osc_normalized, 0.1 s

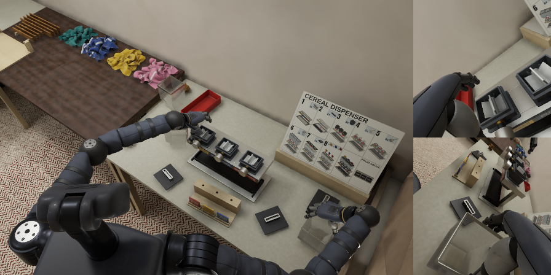R 348 -629 160, 0 0 -100, 57 82 0, 96, tips 15 -15 122, 21 105 124, 4 103 125, -13 105 121, -28 104 103. L 693 -130 247, 10 -6 -99, -87 49 -12, 96, tips 15 20 119, 21 -113 120, 4 -114 121, -13 -115 118, -28 -110 98. Base. Camera -195 -320 1337, 61 11 -78, 12 -99 -5

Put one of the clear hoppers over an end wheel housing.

[0.000, 0.000, 0.000, 0.000, 0.000, 0.000, -1.00, 0.000, 0.009, 0.000, 0.000, 0.000, 0.000, 0.003, 0.016, 0.000, 0.000, -0.010, 0.001, 0.000, 0.000, 0.000, 0.000, 0.000, 0.000, 0.000, 0.000, 0.000, -1.00, 0.000, 0.000, 0.000, 0.000, 0.000, 0.000, 0.000, 0.000, 0.000, 0.000, 0.000, 0.000, 0.000, 0.000, 0.000, 0.000, 0.000, 0.000]
